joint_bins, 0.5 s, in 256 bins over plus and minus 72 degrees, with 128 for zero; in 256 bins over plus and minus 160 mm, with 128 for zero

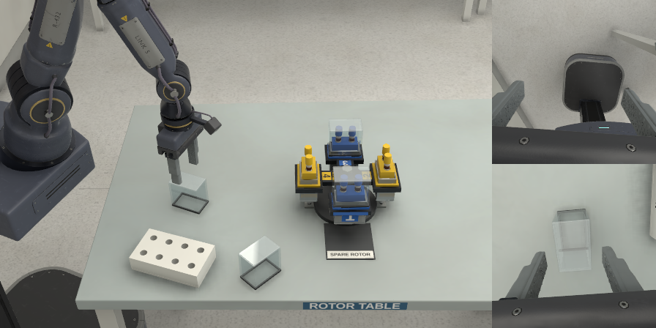R joints 36 10 -29 131 -11 23 34, 174 -448 106, -1 0 -100, -100 -2 1, 62. L joints -20 15 -4 90 -18 82 19, 434 186 362, 0 0 -100, 0 -100 0, 110. Torso joints 564. Base. Camera -719 -1106 1015, 67 38 -64, 45 -89 -5

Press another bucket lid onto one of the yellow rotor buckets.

138 139 135 128 139 116 118 144 128 128 128 128 128 128 128 255 128 128 128 128
